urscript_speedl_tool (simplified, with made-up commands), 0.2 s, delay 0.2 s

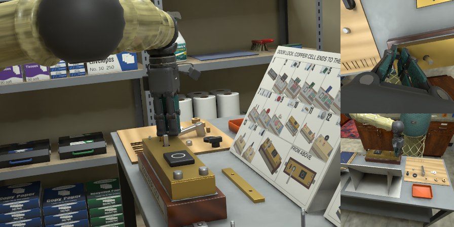R -28 277 1128, 0 100 0, -25 0 -97, 14. Camera 381, -2 21 98, 100 8 0

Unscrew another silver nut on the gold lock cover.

speedl(in_tool([-0.005, 0.000, -0.001, 0.00, 0.00, -1.91]), a=5)
rq_move(254)
